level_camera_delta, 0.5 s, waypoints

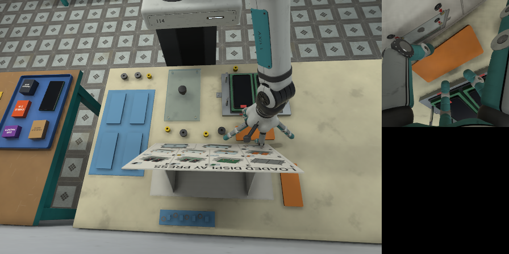R 170 705 285, 0 100 0, 1 0 100, 70, tips 0 -43 146, 111 -36 131, 26 35 146, -25 35 147, -113 -37 129. Base. Camera 739, -9 92 39, 100 10 0

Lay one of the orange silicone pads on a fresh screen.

R499505501t500500500i502500498m499500500r500500500l500500500 B500500500
